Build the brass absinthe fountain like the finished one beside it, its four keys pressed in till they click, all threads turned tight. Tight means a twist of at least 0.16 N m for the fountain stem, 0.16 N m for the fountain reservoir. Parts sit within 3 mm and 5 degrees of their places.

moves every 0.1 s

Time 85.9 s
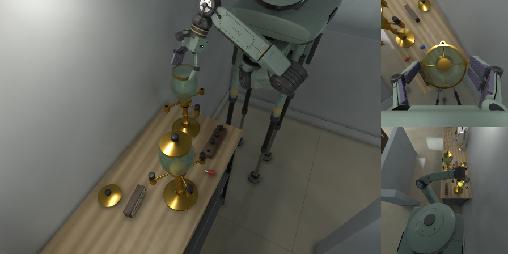C549 R489645441465590474442500581105e580634414

R500500500500465500500e466496501
R500500500500477500477e472502498
R500500500500497500500
R500500500500516500500
R500501499500531500500e505524483
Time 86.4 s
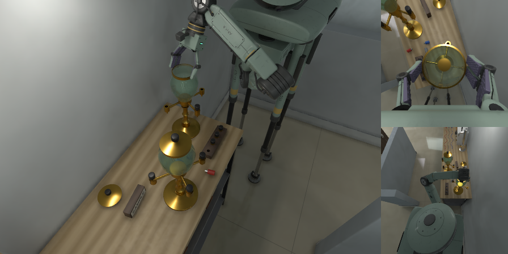C549 R489645441467590471434500575091e569636411

R500501500500542500500e510528482
R499501500501548500500e512528484
R499501500501551500500e511526487
R499501500500551500500e505522489
R499501500500550500500e496520491
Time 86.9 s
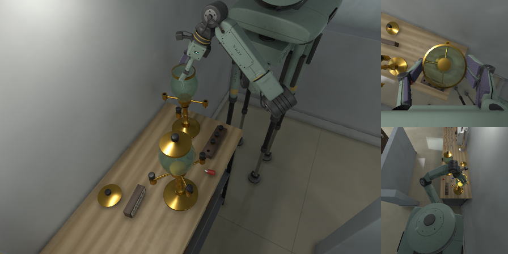C549 R489645440457590509520500598091e573650403

R499501500500551500500e492513494
R499501501500549500500e490503499
R499501501500549500500e484498501
R499501501500549500500e477495503
R499501501500549500500e472494504
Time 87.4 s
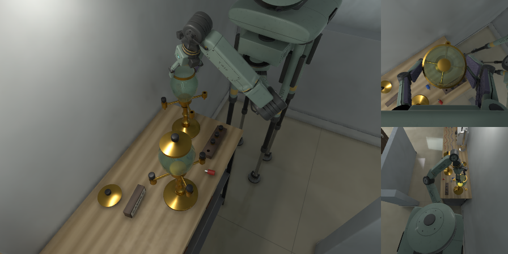C549 R489645440482590540591500541091e565653402

R499501501500544500500e485477512
R499501501500536500500e500464518
R500500501499525500500e508464520
R500500501499513500500e505477513
hold
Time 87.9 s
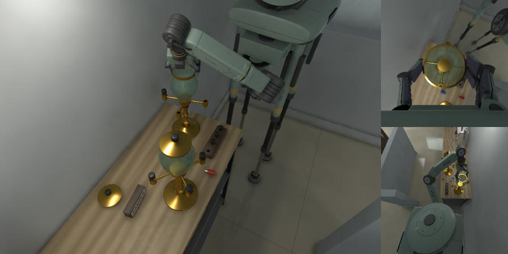C549 R489645440504590544600500492091e562640409

hold
hold
R500501501500491500514
R500501501500480500500e516504496
R500501501500468500500e522510493
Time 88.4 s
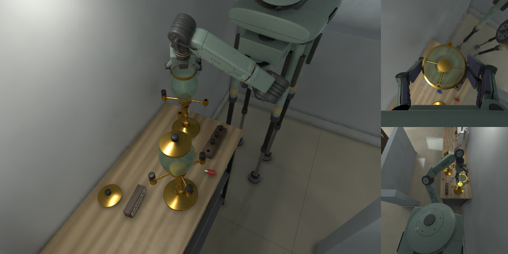C549 R489645441497590544600500506094e566640409

R500500499500459500500e531506496
R500499499500454500500e534504498
R500499500500452500500e530505499
R500500500500451500500e525504501
R500500499500450500500e519500503
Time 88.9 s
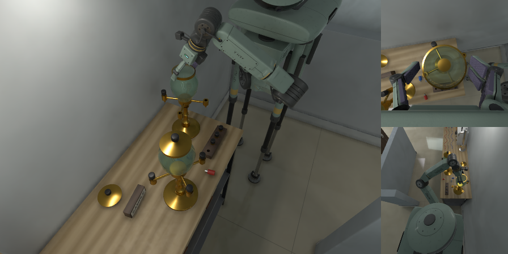C549 R489645441465590526561500580105e582643408

R500500500500450500500e508499502
R500500500500451500500e500495503
R500500500500452500500e495488506
R500500500500450500500e494479513
R500500501500451500500e489475516
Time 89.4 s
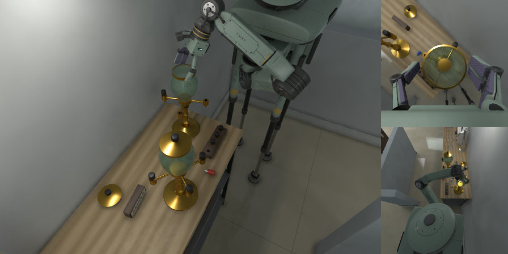C549 R489645440459590484463500593105e582637412

R500500500500457500500e477483509
R500500500500465500500e470493502
R500500500500477500477e473501498
R500500500500496500500
R500500500501515500500
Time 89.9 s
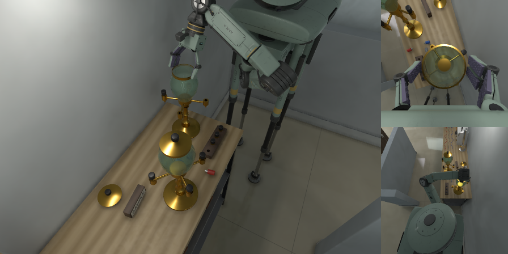C549 R489645441469590468428500570098e571634413

R500501499501532500500e496531479
R499501500500542500500e502533479
R499501500500549500500e508529484
R500501500500550500500e506526487
R499501500500550500500e503521490
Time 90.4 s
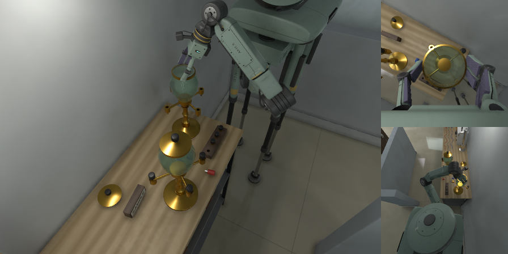C549 R489645440457590503508500600091e572650404

R499501500501550500500e498515493
R499501500501551500500e492509496
R499501500500551500500e488503499
R500501500500549500500e483496502
R499501500500549500500e477493504
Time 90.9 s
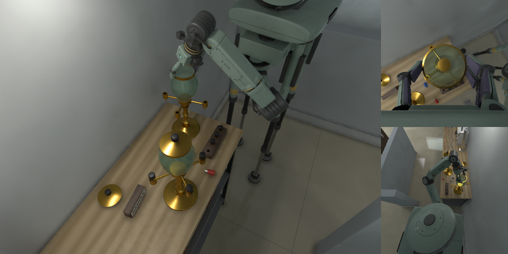C549 R489645440475590536582500558091e567654402

R499501501500547500500e477487508
R499501501500544500500e491468517
R500501501500535500500e504456523
R500501501499526501500e508458525
R500501500499514501500e505474517
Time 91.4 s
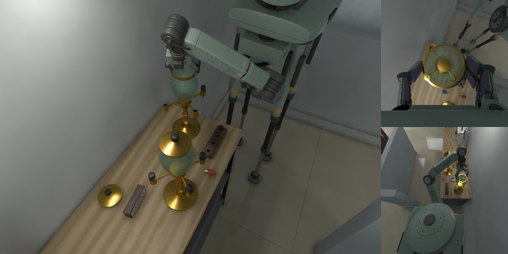C549 R489645440506590544599500487091e562638411

hold
R499501501500500500500
hold
hold
R500501500500490500513e507505495
R500501500500479500500e513512490
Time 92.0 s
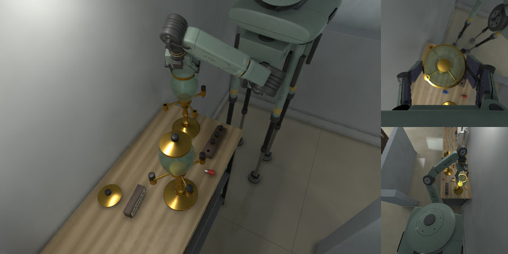C549 R489645440505590544599500488093e564636412

R500500500500466500500e520518487
R500499500500457500500e527518488
R501499500500453500500e534510494
R501500500500450500500e534505499
R500500500500448500500e527506499
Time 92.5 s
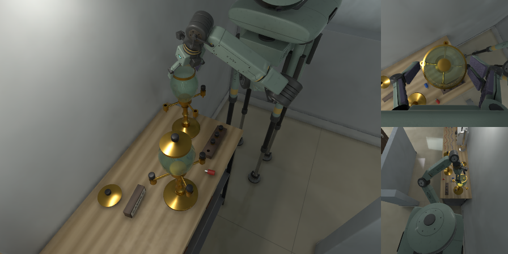C549 R489645441473590534578500563104e578643408

R500500500500449500500e518504500
R500500500500449500500e513497504
R500500500500449500500e507490507
R500500500500449500500e499485509
R500500500501449500500e491481511
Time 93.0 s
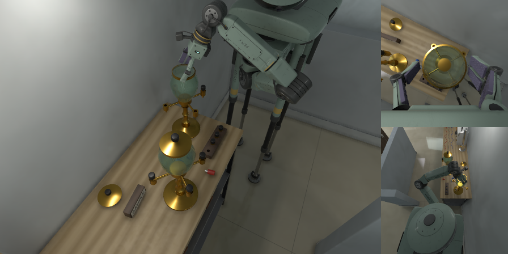C549 R489645440456590496492500600104e584640410

R500500500500450500500e483480512
R500500500500454500500e474483509
R500500501500463500500e470491504
R500500500500476500478e473499499
R500500499500496500500e483509493
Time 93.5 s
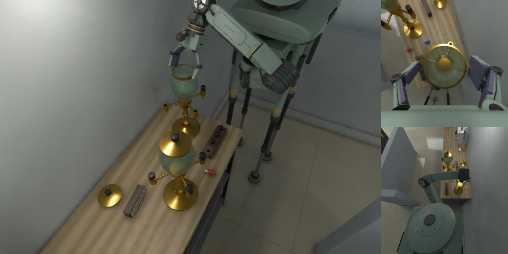C549 R489645441470590468426500568104e572633414

R500500500500515500500e493519486
R500501500500532500500e500528481
R500501500500543500500e507530482
R500501500501548500500e512526486
R499501500500551499500e509524488
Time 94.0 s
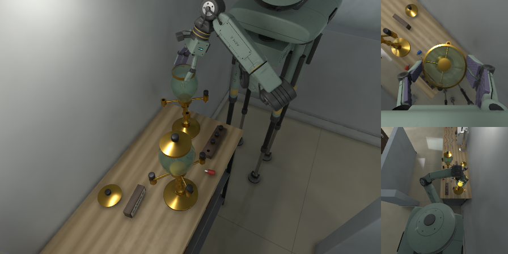C549 R489645440457590490478500598090e573647405

R499501500500551500500e500522489
R499501500501550500500e496517492
R499501500501551500500e491511495
R500501500501550500500e486505498
R499501500501550500500e482498501
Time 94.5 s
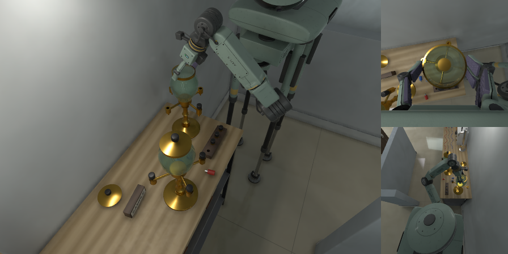C549 R489645440468590530569500573090e569654402

R499501500501549500500e479491505
R499501501500548500500e477487508
R500500501500544500500e489469516
R500500500500536500500e503457523
R500500500500526500500e507457525
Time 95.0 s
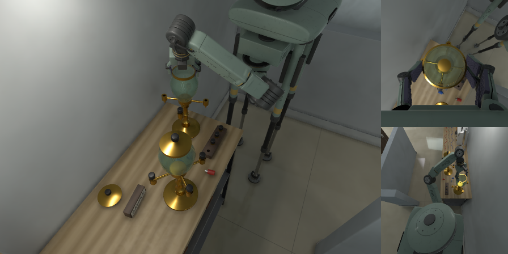C549 R489645440502590544600500496090e562642408

R500500500499514500500e504472518
hold
hold
hold
R500500500500490499514e505504496
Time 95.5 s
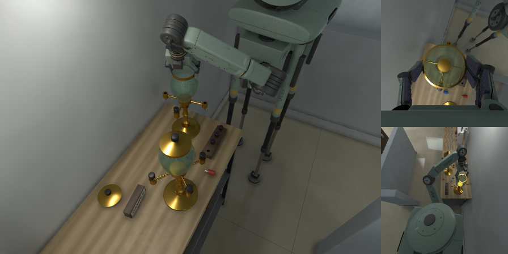C549 R489645440507590543599500484090e563636412

R499500500500479499500e511512491
R500501500500466500500e519517487
R500501499500456500500e528516489
R501499499500452500500e533510495
R500499500500450500500e530508497
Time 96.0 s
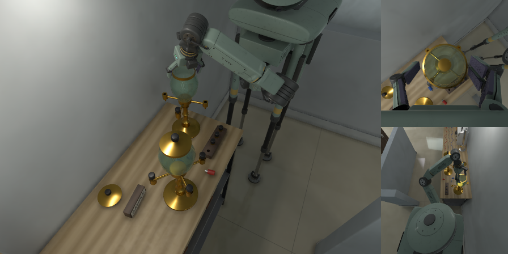C549 R489646440483590540592500539104e575642408

R500500500500448500500e525506499
R500500500500449500500e520501502
R500500500500447500500e514495505
R500500500501447500500e504491506
R500500500501448500500e495488507
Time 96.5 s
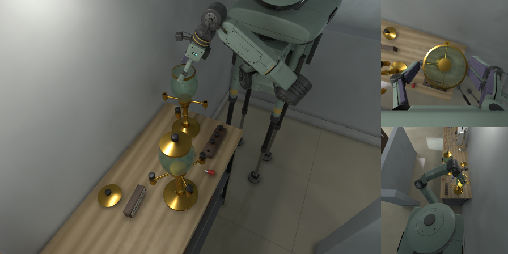C549 R489646440456590504509500600104e585642409

R500500500500449500500e490480511
R500500500500449500500e486474516
R500500501500453500500e473483510
R500500500500462500500e465494502
R500500499500475500477e471501498
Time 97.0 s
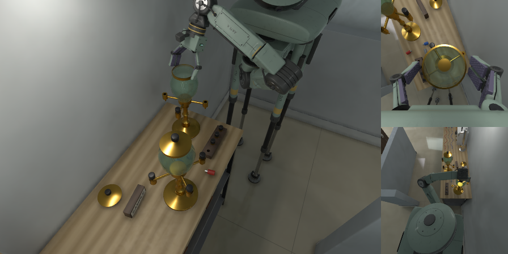C549 R489646440469590469429500571104e573633414

R500500500500495500500
R500500500500516500500e494518487
R500500500501533500500e504526482
R500501500501544500500e508532480
R500501499500548500500e510530483
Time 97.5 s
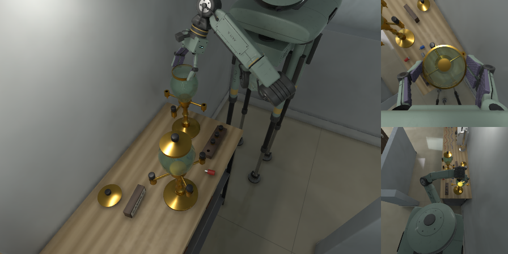C549 R489645440460590481457500590091e571643407

R500501499500551500500e508527486
R500501499500551500500e506521490
R500501499500552500500e498517492
R500501499500551500500e492511495
R500501499500551500500e489503499
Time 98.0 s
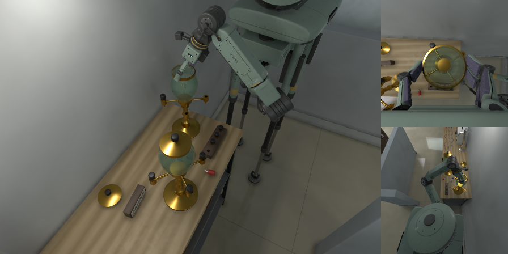C549 R489645440463590523552500585091e571654402

R500501499500550500500e483499501
R500501499500551500500e476496503
R500501498500548500500e478488507
R500501498500545500500e492467517
R500501498500536500500e505456523
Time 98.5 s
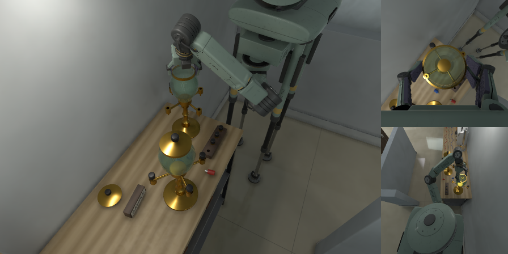C549 R489645441493590543599500517091e561647405

R500501498500526500500e508457525
R499501498500513500500e505472518
hold
hold
R499501498499500500500
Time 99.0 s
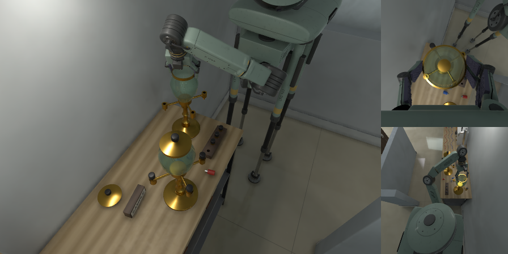C549 R489645441507590544599500484091e563635413

hold
R500500500500500500500
hold
hold
hold
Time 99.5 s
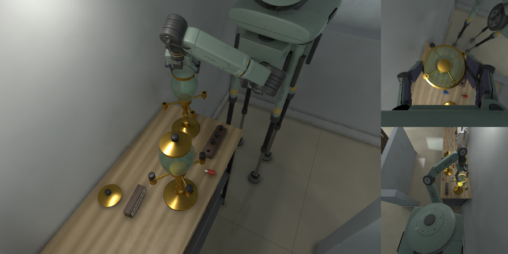C549 R489645441508590544599500483091e563635413

R499501499500490500514e506506495
R499501498500479500500e512513490
R500501498500467500500e519518487
R500500500500457500500e528516489
R501499500500452500500e534509495
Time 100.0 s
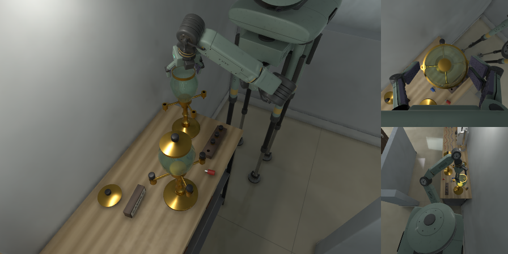C549 R489646440483590540592500538105e571642408

R501499500500450500500e533506499
R500500500500448500500e526506499
R500500500500449500500e518503500
R500500500500450500500e512497503
R500500500501454500500e504494505
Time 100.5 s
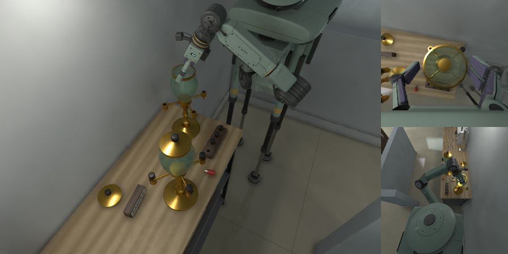C549 R489646440457590509521501598105e584643408

R500500500501463500500e500492505
R500500500500476500477e494496502
R500500500500496500500
R500500500500515500500
R500500500501532499500e479528482
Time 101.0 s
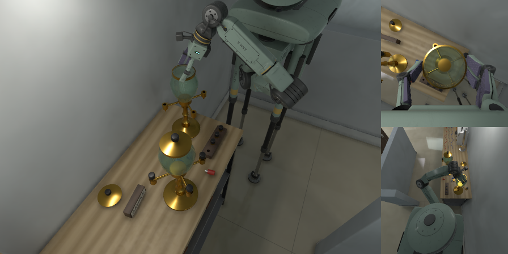C549 R489645440456590504509500600091e582644408

R500501500500544499500
R500501499500550500500e470527486
R499501499501550500500e478510495
R499501500501550500500e481498501
R500501500500549499500e475495503
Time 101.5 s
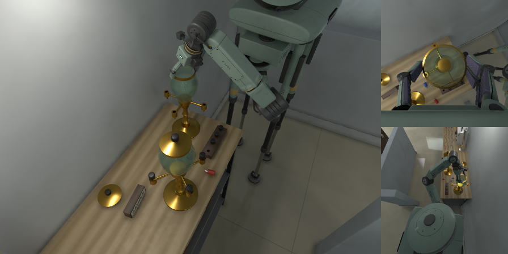C549 R489646440474590535581500559091e567654402

R500501499500548499500e476488507
R500501499500546499500e491467517
R500501500500536499500e504455524
R500501499500525500500e507457525
R500501499500513500500e504474517
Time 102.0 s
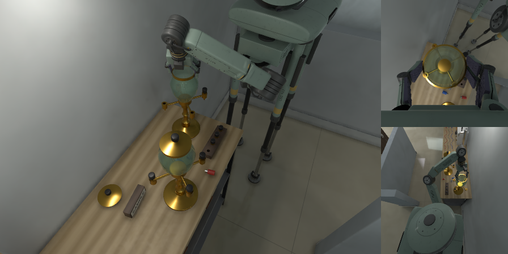C549 R489646440506589544599501485091e563638411

hold
hold
hold
R500501499499490499513e508501498
R500501499499478499500e515507493
